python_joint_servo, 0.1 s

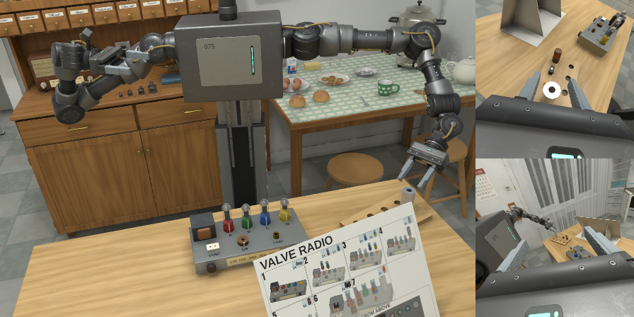R joints 22 58 35 141 -54 40 -71, 335 -255 523, 22 97 -7, 97 -22 -2, 110. L joints 66 91 -108 89 -1 40 -121, 431 552 141, 57 -62 -54, -73 -68 0, 54. Torso joints 795. Base. Camera 1503 130 912, -85 -8 -53, -5 100 -7
right.servo_j([0.385, 1.019, 0.604, 2.458, -0.949, 0.696, -1.235])
right.gripper.move(0.110)
left.servo_j([1.150, 1.592, -1.890, 1.558, -0.019, 0.700, -2.104])
left.gripper.move(0.054)
torso.move(0.795)
base.move(0.000, 0.000, 0.000)

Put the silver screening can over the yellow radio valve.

right.servo_j([0.385, 1.019, 0.603, 2.457, -0.949, 0.695, -1.236])
left.servo_j([1.129, 1.622, -1.901, 1.562, 0.033, 0.611, -2.027])
